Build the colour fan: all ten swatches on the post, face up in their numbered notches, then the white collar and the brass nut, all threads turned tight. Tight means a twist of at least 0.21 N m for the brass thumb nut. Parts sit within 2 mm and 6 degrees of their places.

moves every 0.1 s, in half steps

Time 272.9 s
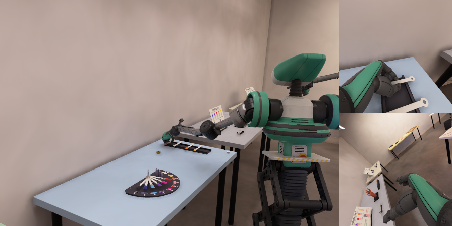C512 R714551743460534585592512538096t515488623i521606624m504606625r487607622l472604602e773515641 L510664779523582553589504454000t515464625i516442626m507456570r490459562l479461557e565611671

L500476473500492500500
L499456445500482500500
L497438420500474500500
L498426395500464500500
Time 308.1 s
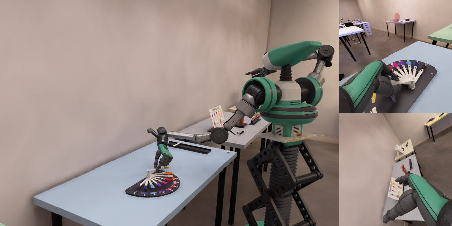C512 R648534787422534553560512579096t515488623i521606624m504606625r487607622l472604602e749494726 L490652619463584461438509578001t515466625i516443626m506456569r490459562l479460555e574610640

L501500497
L500502500
hold
hold
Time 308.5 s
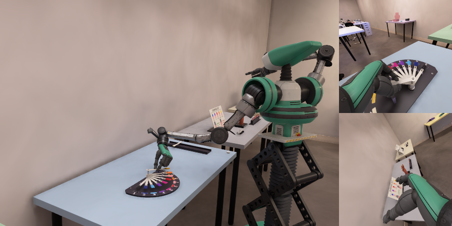C512 R648534787422534553560512579096t515488623i521606624m504606625r487607622l472604602e749494726 L490652619463584461438509578001t515466625i516443626m506456569r490459562l479460555e574610640

L500500500
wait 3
L499498498
L501496497
hold
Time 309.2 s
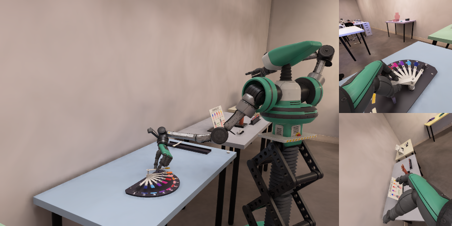C512 R648534787422534553560512579096t515488623i521606624m504606625r487607622l472604602e749494726 L490652619463584461438509578001t515466625i516443626m506456569r490459562l479460555e574610640

L502502499
hold
hold
hold
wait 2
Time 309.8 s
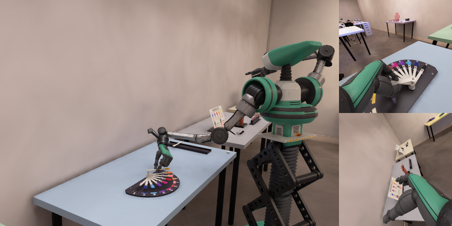C512 R648534787422534553560512579096t515488623i521606624m504606625r487607622l472604602e749494726 L490652619463584461438509578001t515466625i516443626m506456569r490459562l479460555e575610640

hold
hold
L500490500
L500482500
L499480498
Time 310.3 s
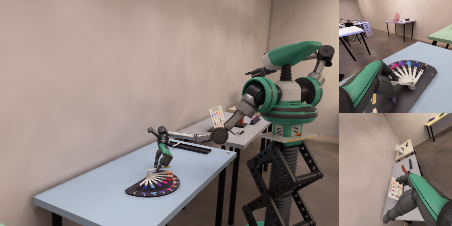C512 R648534787422534553560512579096t515488623i521606624m504606625r487607622l472604602e749494726 L490651619463584461438509578001t515466625i516443626m506456569r490459562l479460555e575610640

L499484498
L500490500e503504510
Le504504516
hold
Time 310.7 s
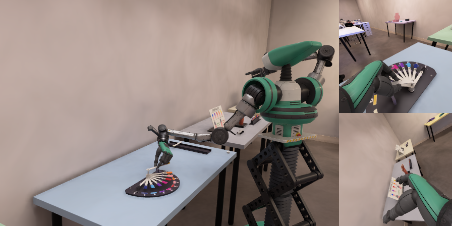C512 R648534787423534553560512579096t515488623i521606624m504606625r487607622l472604602e749494726 L490649619463584461438509578001t516466625i516443626m506456569r490459562l479460555e575611641

hold
hold
hold
hold
L500502504495496512500e507506514
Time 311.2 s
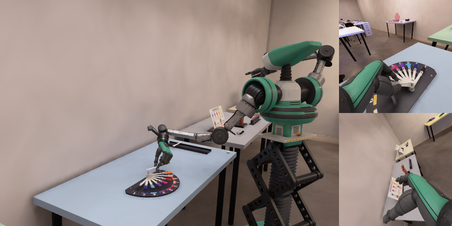C512 R648534787422534553560512579096t515488623i521606624m504606625r487607622l472604602e749494726 L490649619463584461438509578001t516466625i516443626m506456569r490459562l479460555e575610642

L500506509491490522500t500496498
L501510511492492520500e510506524
L500506504496496509500
L501508497
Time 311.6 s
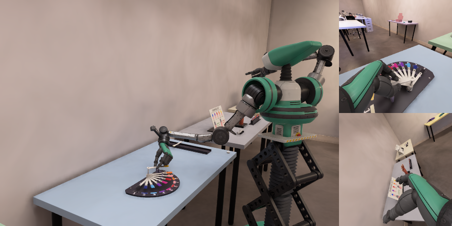C512 R648533787422534553560512579096t515488623i521606624m504606625r487607622l472604602e749494726 L490650620456578455434506575001t516465624i516443626m506456569r490459562l479460555e577611646

L500510496
L500510496
L499508498
L500506500
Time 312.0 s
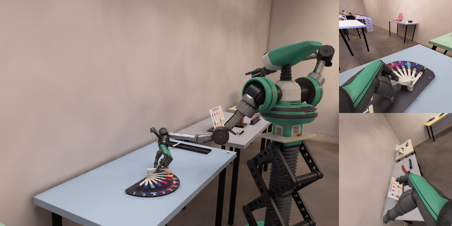C512 R648534787422534553560512579096t515488623i521606624m504606625r487607622l472604602e749494726 L490652619456578455434506575001t516465624i516443626m506456569r490459562l479460555e577611645

hold
hold
hold
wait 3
L497498504
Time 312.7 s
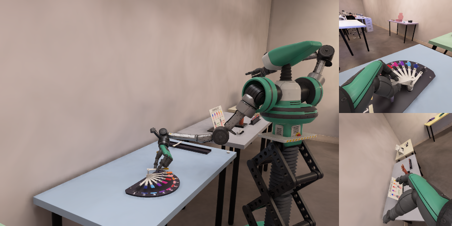C512 R648534787422534553560512579096t515488623i521606624m504606625r487607622l472604602e749494726 L490652619456578455434506575001t516465624i516443626m506456569r490459562l479460555e577611646

L496496506
L496496506
L498500505
hold
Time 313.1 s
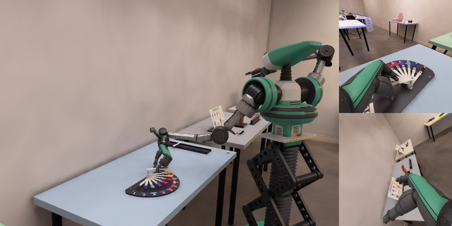C512 R648534787422534553560512579096t515488623i521606624m504606625r487607622l472604602e749494726 L489652620456578455434506575001t516465624i516443626m506456569r490459562l479460555e576611646

L500502500
hold
L501500497
hold
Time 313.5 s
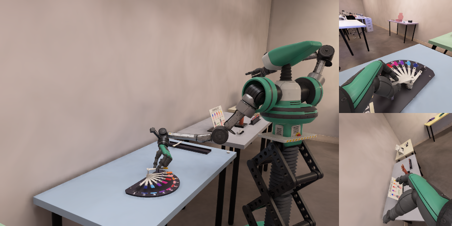C512 R648534787422534553560512579096t515488623i521606624m504606625r487607622l472604602e749494726 L489652620456578455434506575001t516465624i516443626m506456569r490459562l479460555e576611646

hold
hold
L500498500
L498496501t500498500i501504499
L498498501
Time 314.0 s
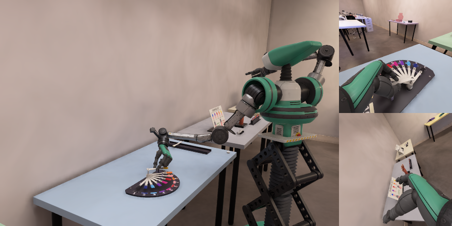C512 R648534787422534553560512579096t515488623i521606624m504606625r487607622l472604602e749494726 L489652620456578455434506575001t516465624i516443626m506456569r490459562l479460555e576611646

hold
L500502500
hold
Lt500497499i500503499
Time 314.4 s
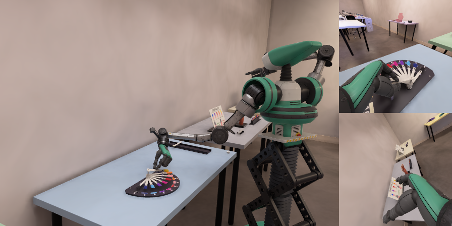C512 R648534787422534553560512579096t515488623i521606624m504606625r487607622l472604602e749494726 L489652620456578455434506575000t516464624i517446625m506456569r490459562l479460555e576611646

hold
Lt499500501i499499501m500500505r500501505l500501504
Lt499498501i500501501
Li500503501
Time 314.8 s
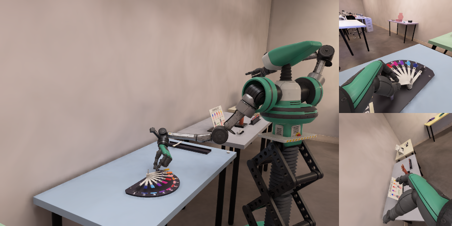C512 R648534787422534553560512579096t515488623i521606624m504606625r487607622l472604602e749494726 L489652620456578455434506575000t515463624i516446626m506457573r491460565l478461558e576611646

Lt500495500
L500492500t500498499
L500482500t501495499i501505499m500500498r500500498l501500499
L500480500m500500497r500500497l501500498
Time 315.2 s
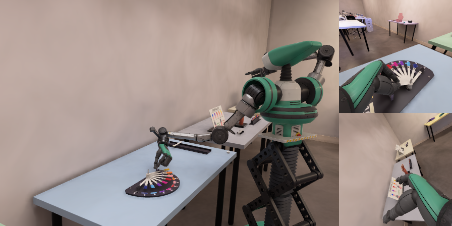C512 R648534787422534553560512579096t515488623i521606624m504606625r487607622l472604602e749494726 L489651620456578455434506575000t515461624i517449625m506456574r491460566l479461559e576611646

L500484500m500500497l500500497
L500490500m500500498r499500497
L500494500m500500498r499499498l500499499
hold
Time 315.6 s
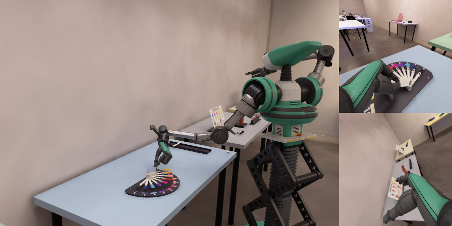C512 R648534787422534553560512579096t515488623i521606624m504606625r487607622l472604602e749494726 L489648621456578455434506575000t515460625i517449626m506456570r490460562l478461556e576611646

L500498500
hold
Lr500500499l500500499
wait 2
L503494510500506500500e512508510
L506486524500514500500e525516519
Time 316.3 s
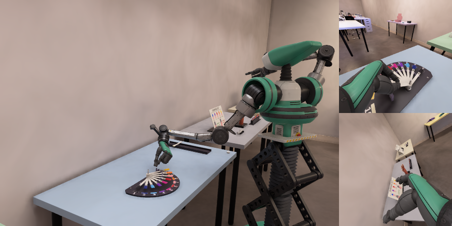C512 R648534787422534553560512579096t515488623i521606624m504606625r487607622l472604602e749494726 L489647622455578456436506576000t515460625i517449626m506456569r490459561l478460555e577611647

L513480552500528500500t500497499i500504499
L520476575500540500500t500497498
L527482601499554498500t500500499i500500499m500500501r500500501l501500501
L528492616499564498500t500505499i499493500m500500503r500500502l500500502
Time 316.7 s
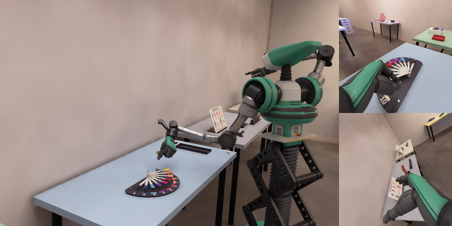C512 R648534787423534553560512579096t515488623i521606624m504606625r487607622l472604602e749494726 L494643639444578472462506592000t515462624i517449625m506456570r490459562l479460556e588618649

L531500626501570497500t500508500i499488500m500500505r500501503
L531500626502570499500i499488500r500501503l500500502e557522466
L529498627500570500500i499493500r500500502e526510437
L529502627499570498500r500500502e509504435
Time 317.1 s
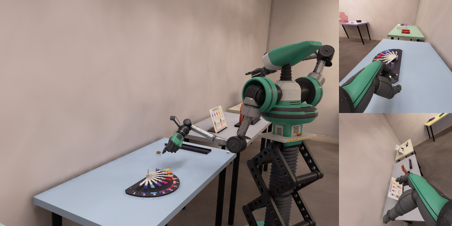C512 R648534787422534553560512579096t515488623i521606624m504606625r487607622l472604602e749494726 L500643666438579502511506599007t515469624i515437626m507456574r490460565l478460558e599622642

L529504627501570497500l500500501e509502455
L526502626501570497500e509502473
L526500626501572497500e512502487
L524500627499572498500l501501501
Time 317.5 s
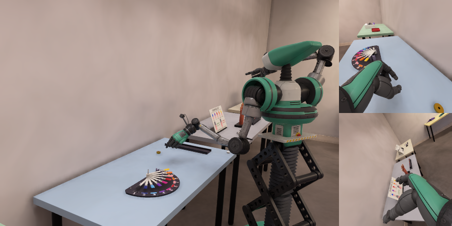C512 R648534787422534553560512579096t515488623i521606624m504606625r487607622l472604602e749494726 L506643693448580530557506582007t515469624i515437625m507456574r490460566l478460559e601623636

L525500629499572498500
L523500628499570498500
L520500627501570497500
L520500627502570499500e453484504
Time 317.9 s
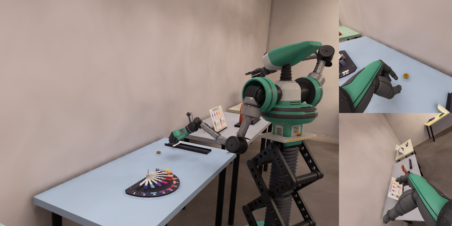C512 R648534787422534553560512579096t515488623i521606624m504606625r487607622l472604602e749494726 L512643720470581550589505545007t515469624i515437625m507456574r490460566l479461560e598622636

L521502629500570500500
L519506630500570500500
L517516630499570498500
L516526627499570498500
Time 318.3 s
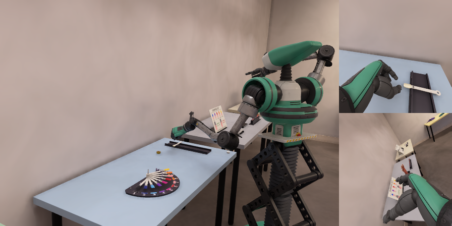C512 R648534787422534553560512579096t515488623i521606624m504606625r487607622l472604602e749494726 L519646748497582558600505497007t515469624i515437625m507456574r490460566l479461560e587618642

L515534621499566498500
L511540609500558500500
L505538585502544499500
L501534558502532499500t500499500
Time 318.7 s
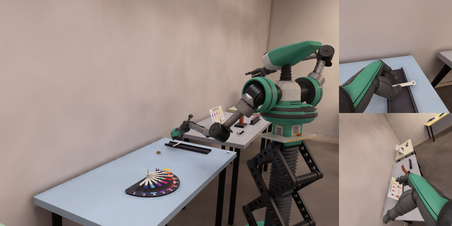C512 R648534787423534553560512579096t515488623i521606624m504606625r487607622l472604602e749494726 L524654769520582554591505459007t515469624i515437625m507456574r490460566l479461560e576610655

L497522529500518500500
L494512510
hold
L495502498
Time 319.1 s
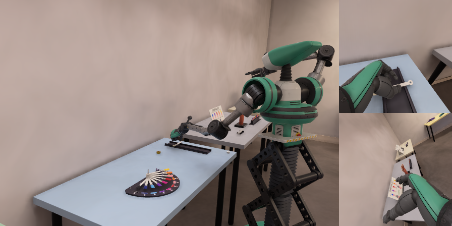C512 R648534787422534553560512579096t515488623i521606624m504606625r487607622l472604602e749494726 L524657771523582553589505454006t515468624i515437625m507456574r490460566l479461560e575607660

hold
hold
L500500500
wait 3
L500510500
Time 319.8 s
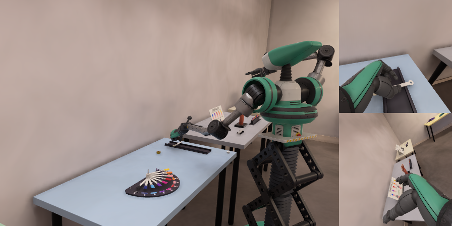C512 R648534787422534553560512579096t515488623i521606624m504606625r487607622l472604602e749494726 L524657771522582553589505455006t515468624i515437625m507456574r490460566l479461560e575607660

L502520499501502502500
L502524499
L499524498
L500518500
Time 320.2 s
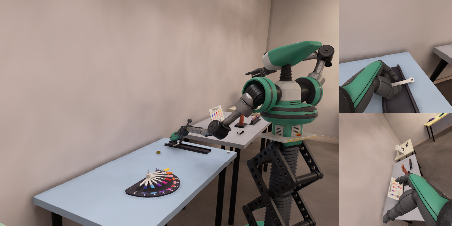C512 R648534787422534553560512579096t515488623i521606624m504606625r487607622l472604602e749494726 L524662771522582553588506454006t515468624i515437625m507456574r490460566l479461560e575607661

L500514500
hold
hold
hold
Lt500496500i500504500
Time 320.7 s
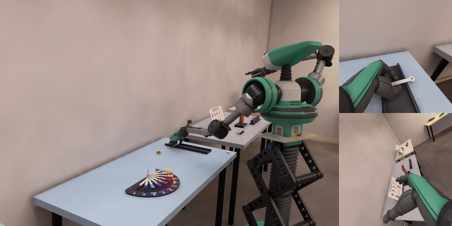C512 R648534787422534553560512579096t515488623i521606624m504606625r487607622l472604602e749494726 L524663771522582553588506454006t515468624i515438626m507456574r490460566l479461560e575607662

hold
Lt500496500i500505500
Lt500496500i501505500
Lt500499499i500502499
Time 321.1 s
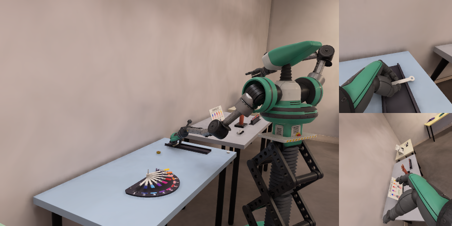C512 R648534787422534553560512579096t515488623i521606624m504606625r487607622l472604602e749494726 L524663771522582553588506454001t515465625i516442626m507456574r490460566l479461560e575607662

Lt501497499i501503499m500500498r500499498l500500498
Lt501495498i501506498m500500497r500500497
Li501505499m500500497r500500497l500500497
Lt500495499m500500497r500500497l500499498
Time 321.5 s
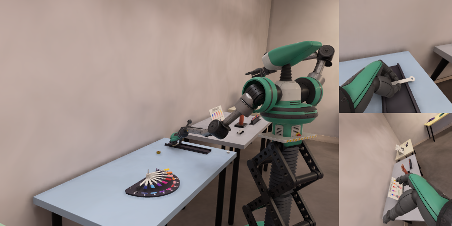C512 R648534787422534553560512579096t515488623i521606624m504606625r487607622l472604602e749494726 L524663771522582553588506454000t515464624i516442626m507456571r490460563l479461557e575607662

hold
hold
L499490489499494498500
L497478472499484498500
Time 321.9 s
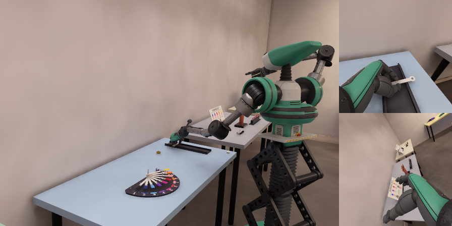C512 R648534787422534553560512579096t515488623i521606624m504606625r487607622l472604602e749494726 L523662770521582553590505456000t515464624i516442626m507456570r490460562l478460556e576608661

L493456443500468500500
L488438416500454500500
L481428388498436501500
L476430371498426501500e557538440
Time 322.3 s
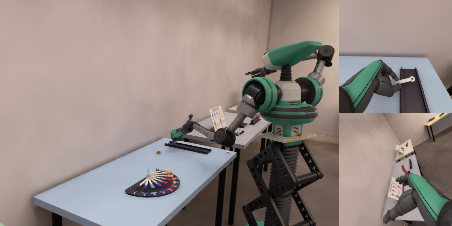C512 R648533787422534553560512579096t515488623i521606624m504606625r487607622l472604602e749494726 L519650751501582557600505492000t515464624i516442626m507456570r490460562l478460556e583615647

L474446361498418501500e559532454
L473466359498416501500e555526472
L474484361498416501500e553520489
L472496362498416501500e543516500
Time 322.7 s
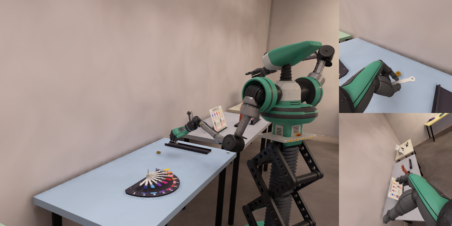C512 R648533787422534553560512579096t515488623i521606624m504606625r487607622l472604602e749494726 L512643722469582548588506548000t515464624i516442626m507456570r490460562l478460556e594621640

L472500362497416499500e532510510
L472502362497416499500e521506519
L470500363497416499500e507502526
L468502363497414499500e493498530
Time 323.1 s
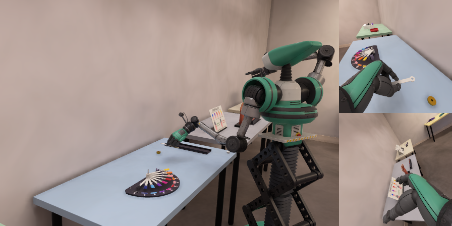C512 R648534787422534553560512579096t515488623i521606624m504606625r487607622l472604602e749494726 L505643692448582522546506588000t515464624i516442626m507456570r490460562l478460556e599622642

L468502363499414498500e479492533
L467500364499414498500e465486533
L466502363499416498500
L465502361499416498500
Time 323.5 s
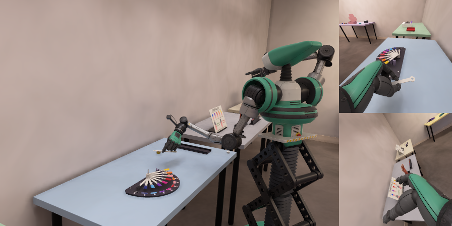C512 R648534787422534553560512579096t515488623i521606624m504606625r487607622l472604602e749494726 L497643663445583489489506599000t515464624i516442626m507456570r490460562l478460556e593620648

L463500362499416498500e436462551
L464500363499416498500e426448567
L468508375499420498500t501495499m500500499r500499499e411434550
L471514387499428498500e398422512
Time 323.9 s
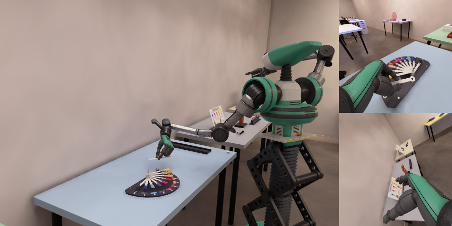C512 R648534787422534553560512579096t515488623i521606624m504606625r487607622l472604602e749494726 L490644635460582460437507577000t515464624i516442626m507456569r490459561l478460556e579611658

L476516409501444497500e405424486
L482516435502460499500
L491514464502478499500
L498506487
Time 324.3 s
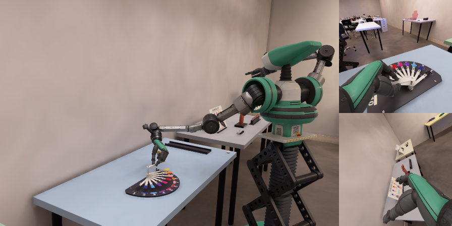C512 R648533787422534553560512579096t515488623i521606624m504606625r487607622l472604602e749494726 L487647623472583452420507560000t515464625i516442626m507456569r490459561l478460556e563597655

L502502499500498500500
L501502502
hold
hold
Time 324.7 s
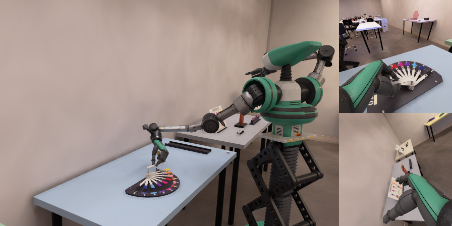C512 R648534787422534553560512579096t515488623i521606624m504606625r487607622l472604602e749494726 L487647623472583452420507559000t515464625i516442626m507456569r490459561l478460556e563596654

hold
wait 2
L497504499502498499500
L495508498504494498500
L495510498
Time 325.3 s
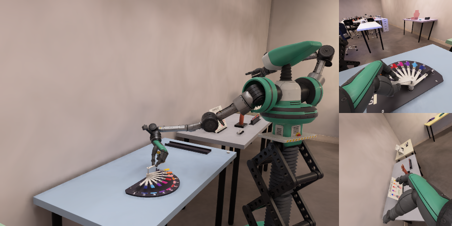C512 R648534787422534553560512579096t515488623i521606624m504606625r487607622l472604602e749494726 L487648623473583452419507558000t515464625i516442626m507456569r490459561l478460556e560594654

L498508501
L500508500
L502510499
L502510499
